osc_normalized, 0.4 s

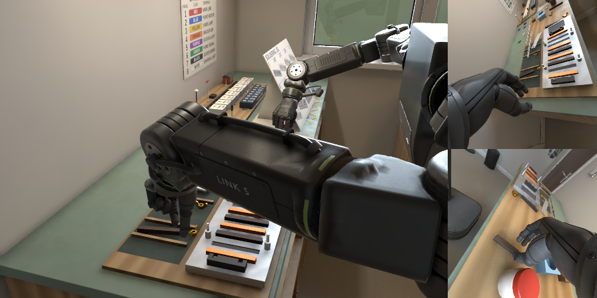R 397 -419 46, 0 0 -100, 25 97 0, 20, tips 12 23 104, 20 56 105, 5 55 105, -9 34 55, -18 33 49. L 452 302 173, 0 0 -100, -57 82 0, 19, tips 13 -24 104, 20 -55 105, 6 -55 105, -8 -33 55, -18 -33 50. Base. Camera 248 750 514, 27 -87 -41, -96 -30 0

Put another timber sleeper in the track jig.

[-0.006, 0.007, -0.059, 0.000, 0.000, 0.000, 0.49, 0.000, 0.000, 0.000, 0.000, 0.000, 0.000, 0.000, 0.000, 0.000, 0.000, 0.000, 0.000, 0.000, 0.000, 0.000, 0.000, 0.000, 0.000, 0.000, 0.000, 0.000, 0.55, 0.000, 0.000, 0.000, 0.000, 0.000, 0.000, 0.000, 0.000, 0.000, 0.000, 0.000, 0.000, 0.000, 0.000, 0.000, 0.000, 0.000, 0.000]
